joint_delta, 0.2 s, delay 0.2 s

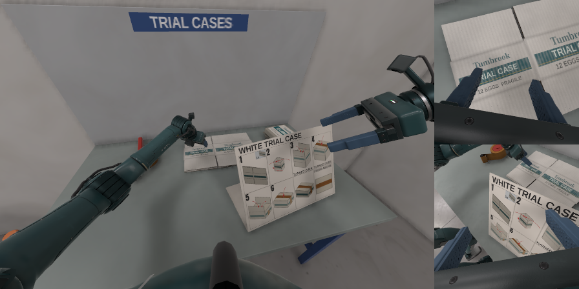R joints 47 72 -18 112 -62 80 -30, 419 -256 355, 26 73 -63, 93 -36 -3, 110. L joints 58 13 -45 59 -143 66 11, 698 122 96, 54 -17 -82, -31 -95 -1, 70. Torso joints 387. Base. Camera 117 3 547, 79 3 -62, 4 -100 0

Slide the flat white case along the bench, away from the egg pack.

R501498499499499501500500 L500499500497500498499500 B510501496
